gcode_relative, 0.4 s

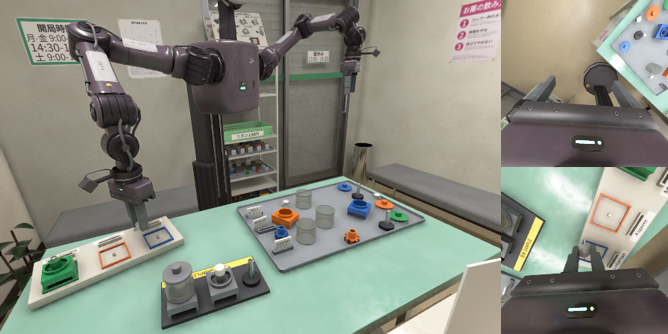R 160 -591 114, 0 0 -100, -100 -5 0, 20. L 483 284 377, 0 0 -100, 0 -100 0, 110. Base. Camera 698 -882 452, -51 79 -35, 85 53 -5

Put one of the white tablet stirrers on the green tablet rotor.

T1 G91 G1 X-51.4 Y-78.2 Z9.3 A0.0 B-0.1 C-11.7 S10.7
T2 G91 G1 X0.0 Y-0.3 Z0.1
